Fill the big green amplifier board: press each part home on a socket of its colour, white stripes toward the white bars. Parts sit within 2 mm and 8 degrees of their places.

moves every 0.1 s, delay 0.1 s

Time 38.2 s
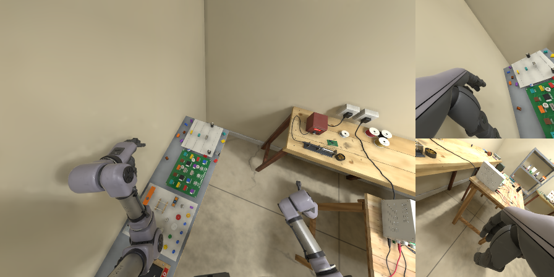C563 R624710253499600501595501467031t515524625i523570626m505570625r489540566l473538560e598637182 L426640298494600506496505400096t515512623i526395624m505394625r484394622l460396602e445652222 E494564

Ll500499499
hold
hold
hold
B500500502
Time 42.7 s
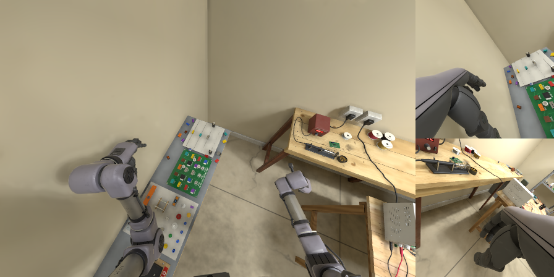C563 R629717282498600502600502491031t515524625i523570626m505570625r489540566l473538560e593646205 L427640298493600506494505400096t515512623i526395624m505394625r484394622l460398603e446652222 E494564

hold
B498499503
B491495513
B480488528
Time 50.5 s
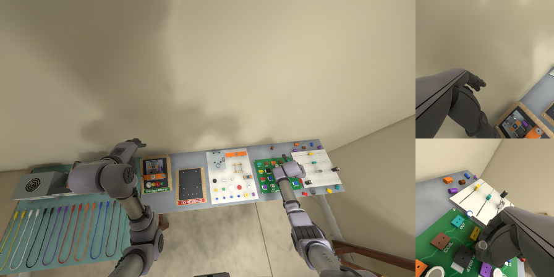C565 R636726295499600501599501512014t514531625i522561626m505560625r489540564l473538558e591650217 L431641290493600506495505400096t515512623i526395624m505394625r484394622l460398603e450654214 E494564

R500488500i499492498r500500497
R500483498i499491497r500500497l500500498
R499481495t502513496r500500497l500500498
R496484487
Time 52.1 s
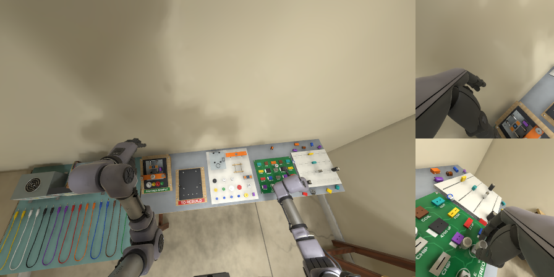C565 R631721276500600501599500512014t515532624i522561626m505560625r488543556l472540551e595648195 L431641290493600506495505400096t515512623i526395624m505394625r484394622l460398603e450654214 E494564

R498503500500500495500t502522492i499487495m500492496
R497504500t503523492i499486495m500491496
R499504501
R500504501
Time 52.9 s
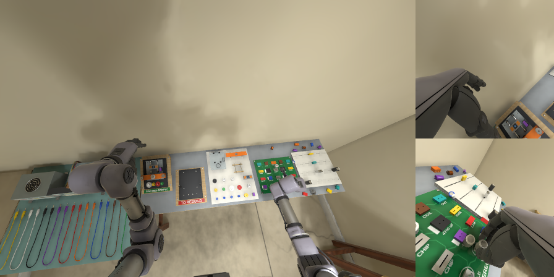C565 R630725276504600501599496512012t515533624i522561626m505559624r488543556l472540551e592650196 L430641290493600506495505400096t515512623i526395624m505394625r484394622l460398603e450654214 E494564

Rt504529488
Rt504530487i498482493m500488495
hold
Rt503523491i499486495m500491496
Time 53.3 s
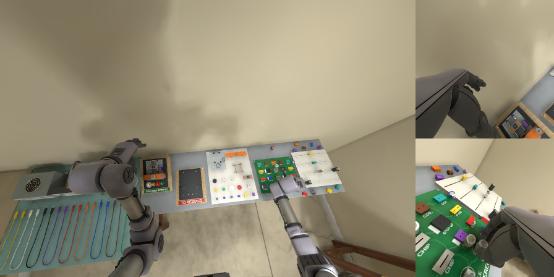C565 R630725276504600501599495512012t515533624i522560626m505559624r488543556l472540551e591650196 L431641290493600506495505400096t515512623i526395624m505394625r484394622l460398603e450654214 E494564

Rt501508498i500495499m500497499
Rt500499500i500501500m500501500
hold
Ri500501500m500501500
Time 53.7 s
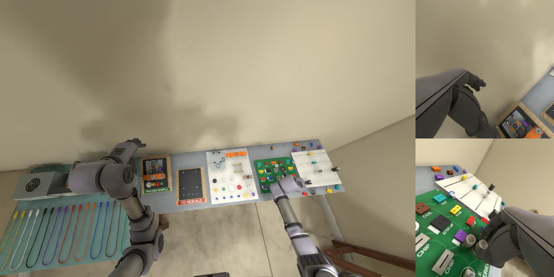C565 R630725276504600501599495512016t515530625i522562626m505561625r488543556l472540551e591650196 L431641290493600506495505400096t515512623i526395624m505394625r484394622l460398603e450654214 E494564

Rt500500499i500501500m500501500
Rt500498500i500503500m500503500
Rt500496500i501506500m500507500r500499503l500499502
R500500500t500496500i500504499m500506500r500498506l501498505
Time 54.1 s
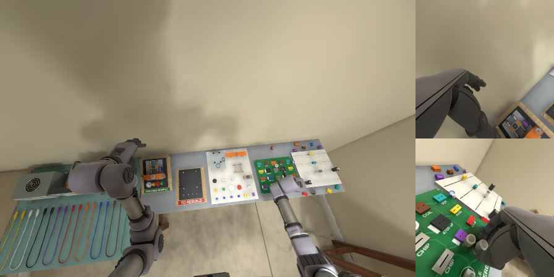C565 R630725276504600501599496512021t515528624i522565626m505564625r488542557l472540551e591650196 L431641290493600506495505400096t515512623i526395624m505394625r484394622l460398603e450654214 E494564

Rt500498500m500503500r500498506l501498506
R500499500m500500501r500499506l500499505
R500495500501500498500l500500504
R499492500502500497500r500500503
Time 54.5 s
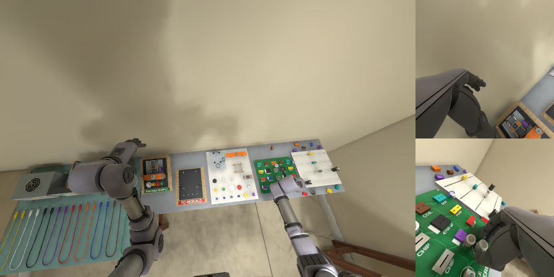C565 R630724276506600502599494512026t515526624i522567625m505567625r489540564l473538558e591650196 L431641290493600506495505400096t515512623i526395624m505394625r484394622l460398603e450654214 E494564

R499491500502500497500
R500491500502500497500
R500494500
hold
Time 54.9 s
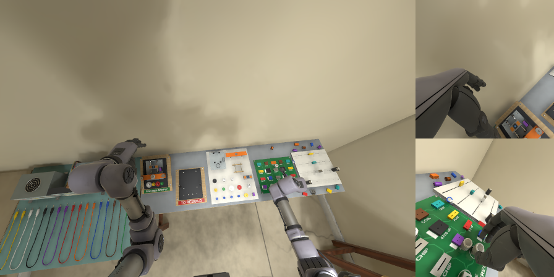C565 R630721276509599504599490511026t515526624i522567625m505567626r489540566l473538559e591650194 L431641290493600506495505400096t515512623i526395624m505394625r484394622l460398603e450654214 E494564

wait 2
Rt500503500i500497500m500496500
Rt500507500i499494500m500494500
R500500500501500500500t500510500i499491500m500494500
Rt500504500i500496500m500494500
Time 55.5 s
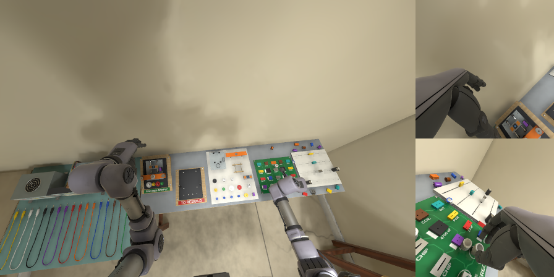C565 R630721276509599504599490511017t515531624i522563625m505562626r489540566l473538559e591650194 L430641290493600506495505400096t515512623i526395624m505394625r484394622l460398603e450654214 E494564

Rt500504500i500496500m500495500
Rt501505498i500497499m500496498
Rt502522491i499488496m500490494r500500498l500500498
Rt500500501i500499500m500500501r500500501l500500501
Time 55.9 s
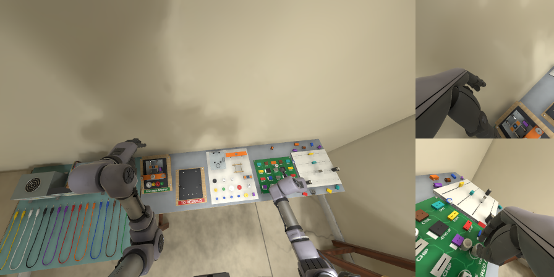C565 R630721276509599505599490511003t515538623i521557625m505556624r489540566l473538559e591650193 L431641290493600506495505400096t515512623i526395624m505394625r484394622l460398603e450654214 E494564

Rt501508498i500496499m500496499r500500499l500500499
Rt501501500i500498500m500499501r500500497l500500497
Rt500494502i500502501m500503501r500500501l500500501
Rr500500502l500500502
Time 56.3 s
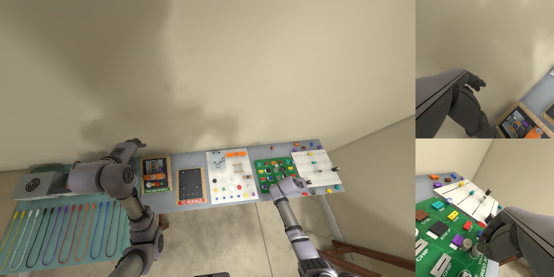C565 R630721276509599505599490511000t516543622i521555625m505553624r489540563l473538557e591650193 L431641290493600506495505400096t515512623i526395624m505394625r484394622l460398603e450654214 E494564

R500501500
R500503500
R500504500
R499506499
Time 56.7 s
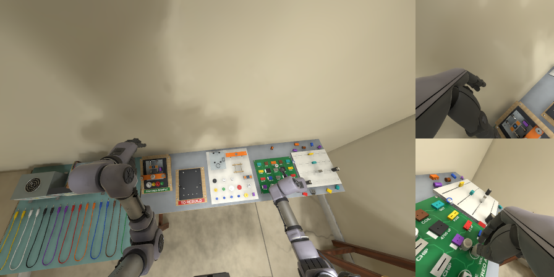C565 R630721276509599505599490511005t515537625i521556625m505557625r489540566l473538559e591650194 L430641290493600506495505400096t515512623i526395624m505394625r484394622l460398603e450654214 E494564

R498508498
R497511497
R497514496m500501501
R497517495t500499500
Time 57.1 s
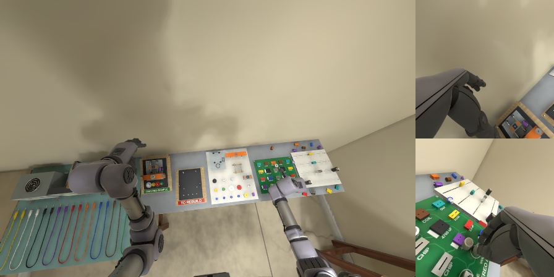C565 R630722276510599505599489512004t515538624i521556625m505557625r489540566l473538560e590650194 L431641290493600506495506400096t515512623i526395624m505394625r484394622l460398603e450654213 E494564

R497515495499500501500
R498510496t500498501
R499505498t501504499i500497499m500499500
R501499499t502512496i499493498m500495498r500500497l500500498
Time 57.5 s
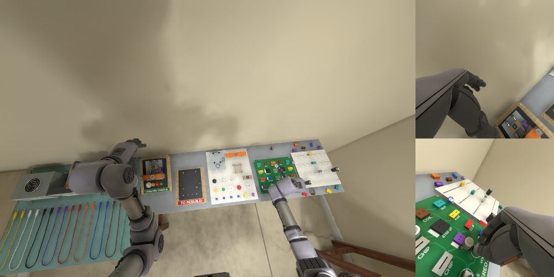C565 R630722276510599505599490512004t515538624i521556625m505557624r489540566l473538560e590650194 L431641290493600506495505400096t515512623i526395624m505394625r484394622l460398603e450654213 E494564

R501497499t503520492i499490496m500491496
R502497500t502515494i500494497m500494497r500500497l500500497
Rt500493502i500504501m500504503r500500502l500500502
hold
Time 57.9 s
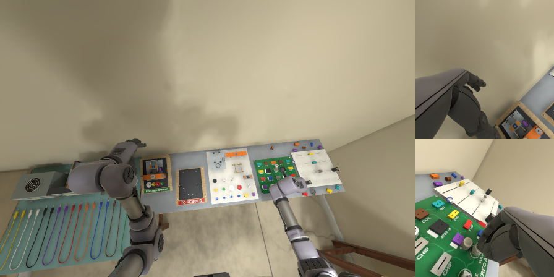C565 R630721276509599505599490512000t515545622i521554624m505552622r489540563l473538557e591650194 L431641290493600506495505400096t515512623i526395624m505394625r484394622l460398603e450653214 E494564

Rl500500502
Rt500493501i500505500m500505500r500500501
Rt500492501i501508500m500508500
Rt500491500i501509500m500509500
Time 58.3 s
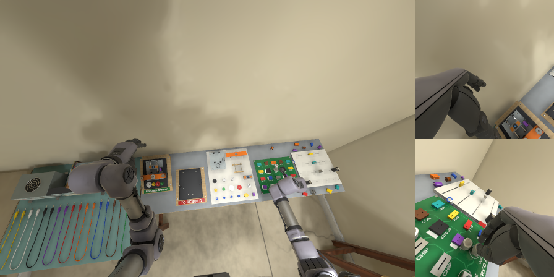C565 R630721276509599505599490512006t515536624i521557625m505557625r489540566l473538560e591650194 L430641290493600506495505400096t515512623i526395624m505394625r484394622l460398603e450654214 E494564

hold
hold
hold
hold
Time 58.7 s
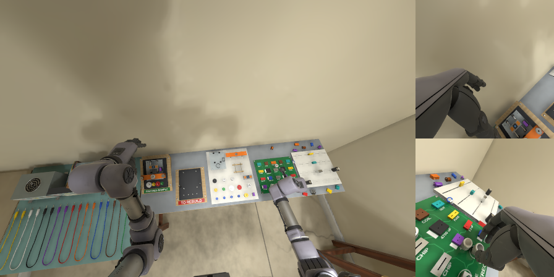C565 R630721276509599505599490512024t515528624i522566625m505566625r489540566l473538559e591650194 L431641290493600506495505400096t515512623i526395624m505394625r484394622l460398603e450654214 E494564

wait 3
R500502500
R500505500
R500507500
R500508500
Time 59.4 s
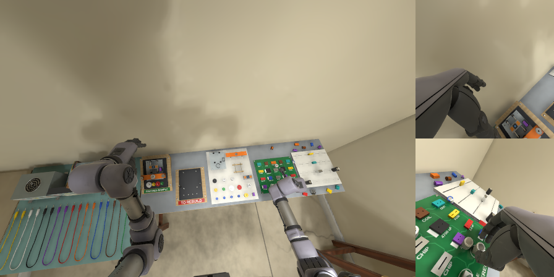C565 R630723276509599505599490512024t515528624i522566625m505566625r489540566l473538559e591650194 L430641290493600506495505400096t515512623i526395624m505394625r484394622l460398603e450654214 E494564

R500506500
R500503500
hold
hold
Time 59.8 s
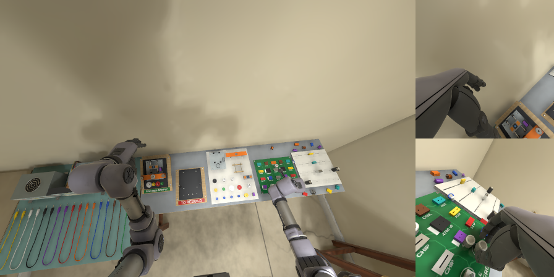C565 R630725276509599505599490512024t515528624i522566625m505566625r489540566l473538559e590650195 L431641290493600506495505400096t515512623i526395624m505394625r484394622l460398603e450654214 E494564

Rt500501500i500499500m500498500
Rt500504500i500496500m500495500
hold
Rt500503500i500496500m500495500
Rt500498500i500496500m500495500
Ri500496500m500499500
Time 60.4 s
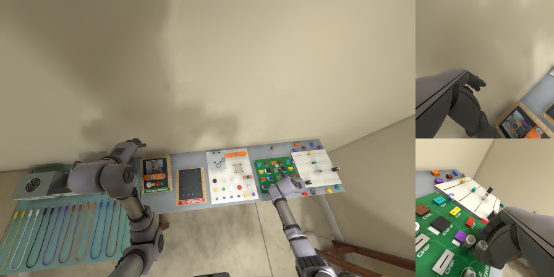C565 R630725276509599505599490512017t515530624i522562625m505561626r489540566l473538559e590650195 L431641290493600506495505400096t515512623i526395624m505394625r484394622l460398603e450654214 E494564

Rt500501500i500500499m500499499
Rt501514497i500495498m500494497r500500499l500500499
Rt502523493i499491497m500489495r500500497l500500497
Ri499490497
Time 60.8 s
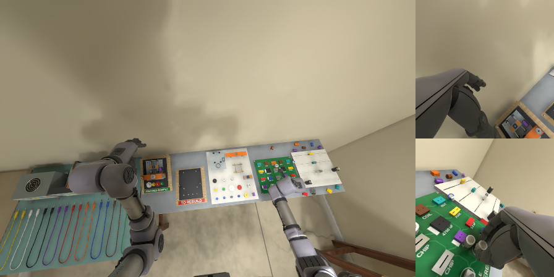C565 R630725276509599505599490512014t515531624i522561625m505560625r489540565l473538559e590650195 L430641290493600506495505400096t515512623i526395624m505394625r484394622l460398603e450654214 E494564

Ri499489496m500489495r500500497l500500498
R500499500t502520493r500500497l500500498
R501498500l500500498
R501498500r500500497l500500498
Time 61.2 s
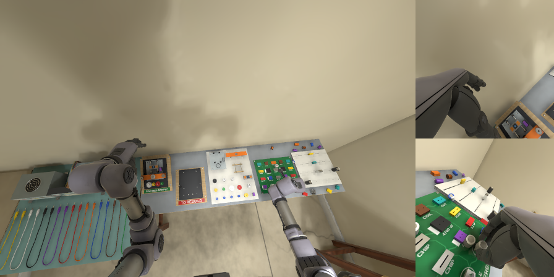C565 R630725276509599505599490512013t515532624i522560625m505559625r489540561l473538556e590650195 L430641290493600506495505400096t515512623i526395624m505394625r484394622l460398603e450654214 E494564

Rt503523491i499488496m500488494l500501498
Rt503526490i499487496m500487494r500501497l500501498
Rt504529488i499485495m500485493l500501498
Rt503522492i499489496m500489495
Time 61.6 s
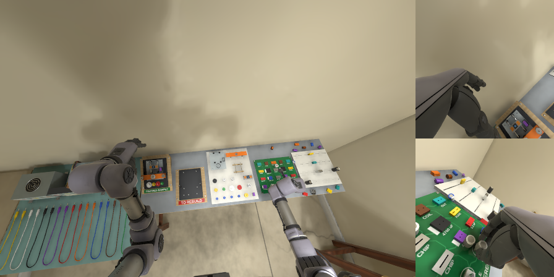C565 R630725276509599505599490512013t515532624i522560625m505559625r488541557l473539552e590650195 L430641290493600506495505400096t515512623i526395624m505394625r484394622l460398603e450654214 E494564

Rt501508498i500496499m500496499r500499501l500500501
Rt500499500i500501500m500501500
hold
R500499500i500501499m500501499
Rt500500499i500501499m500501499
Rt500498500i500503500m500503500
Rt500494500i501507501m500509500r500500503l500499502
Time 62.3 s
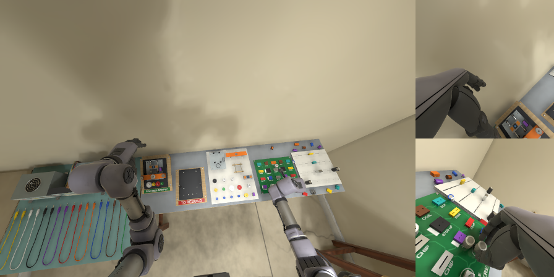C565 R630724276509599505599490512019t515528624i522562625m505562625r489540558l473539554e590650195 L431641290493600506495505400096t515512623i526395624m505394625r484394622l460398603e450654214 E494564

Rt500494500r500500505l500499504
Rt500497500i500505500r500500505l500499504
Rr500500504l500500503
Rl500500502
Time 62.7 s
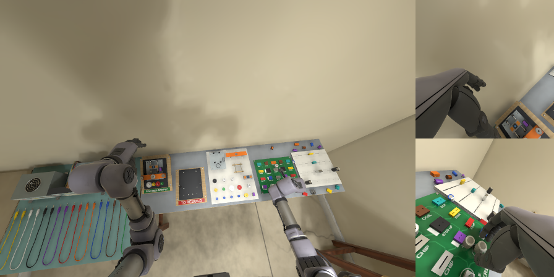C565 R630724276509599505599490512031t515523624i522569625m505570625r489540564l473538558e590650195 L431641290493600506495505400096t515512623i526395624m505394625r484394622l460398603e450654214 E494564

R500499500r500500502
R500495500
R500491500
R499490503499500501500
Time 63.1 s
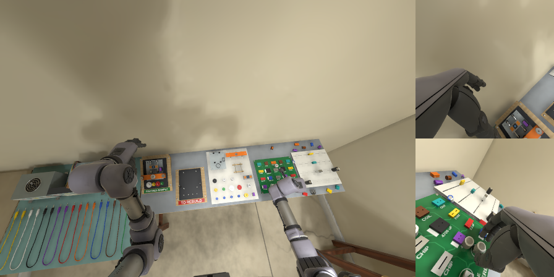C565 R630722276509599505599490512031t515524624i523570625m505570625r489540566l473538559e591650194 L431641290493600506495505400096t515512623i526395624m505394625r484394622l460398603e450654214 E494564

R498491506498500503500
R496494511498500504500
R494498513497501505500
R494501512497501505500
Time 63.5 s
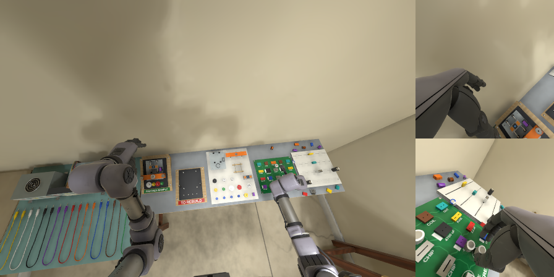C565 R629719279505600502599495512031t515524624i523570625m505570625r489540566l473538559e592650196 L431641290493600506495505400096t515512623i526395624m505394625r484394622l460398603e450654214 E494564

R496502509498500504500
R498502504
hold
hold
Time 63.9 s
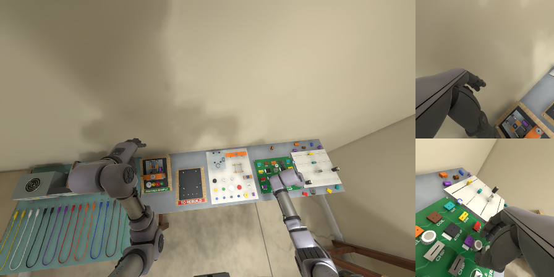C565 R627720283500600500599500511031t515524624i523570625m505570625r489540566l473538559e591650201 L430641290493600506495505400096t515512623i526395624m505394625r484394622l460398603e450654214 E494564

hold
R504501500
R508503501500501501500
R506507501
R502512500
